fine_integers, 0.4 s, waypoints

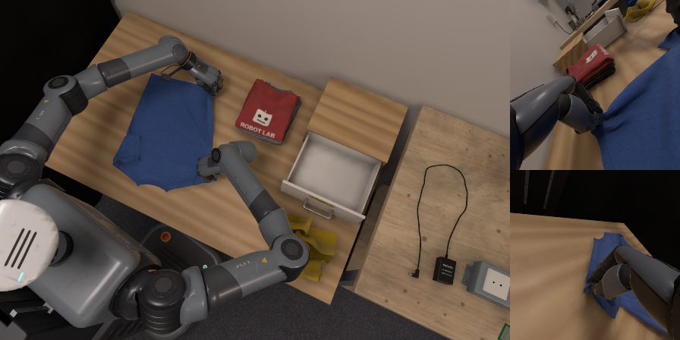R 417 -22 18, -3 5 -100, -59 80 5, 0, tips 13 38 124, 24 51 125, 6 54 125, -13 47 121. L 673 162 46, 3 -13 -99, -31 94 -13, 0, tips 17 -36 123, 24 -50 125, 6 -47 124, -13 -47 121. Base. Camera 221 -353 1196, 25 18 -95, 58 -81 0
41677,-2216,1821,9756,-29698,-827,0,1336,3781,12409,2382,5115,12512,560,5384,12488,-1260,4739,12099,67290,16248,4626,-4892,30879,-2060,0,1677,-3639,12258,2371,-4986,12470,560,-4732,12419,-1260,-4744,12116,0,0,0

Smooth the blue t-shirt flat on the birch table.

41422,-1692,2807,9348,-29777,-655,0,2068,7033,10895,2197,3190,11617,560,4479,12072,-1303,4718,12096,67526,16289,4608,-4895,30884,-2059,48,2063,-6345,11073,2267,-3135,11605,560,-3958,11967,-1286,-4735,12117,-1,1,2
